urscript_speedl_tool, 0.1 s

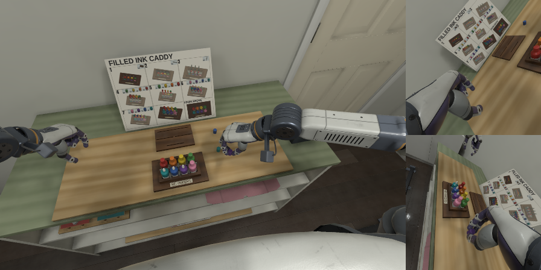R 93 527 329, -5 100 2, -92 -6 39, 6, tips 15 35 124, 23 56 125, 5 56 125, -10 41 58, -21 41 52. L -384 484 302, 0 100 0, -21 0 -98, 25, tips 15 -19 125, 15 -74 125, 6 -43 74, -10 -40 66, -22 -39 59. Base. Camera 1448, 0 80 60, 100 0 0

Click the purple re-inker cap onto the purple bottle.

speedl(in_tool([0.127, 0.188, 0.011, 0.00, 0.00, 0.00]), a=5) # right
rq_move(255) # right
set_thumb([0.000, 0.000, 0.000]) # right
set_index([0.000, 0.000, 0.000]) # right
set_middle([0.000, 0.000, 0.000]) # right
set_ring([-0.010, 0.007, -0.006]) # right
set_little([-0.003, 0.010, -0.006]) # right
speedl(in_tool([0.000, 0.000, 0.000, 0.00, 0.00, 0.00]), a=5) # left
rq_move(190) # left
set_thumb([0.000, 0.000, 0.000]) # left
set_index([0.000, 0.000, 0.000]) # left
set_middle([0.000, 0.000, 0.000]) # left
set_ring([0.000, 0.000, 0.000]) # left
set_little([0.000, 0.000, 0.000]) # left
set_base([0.000, 0.000, 0.00])
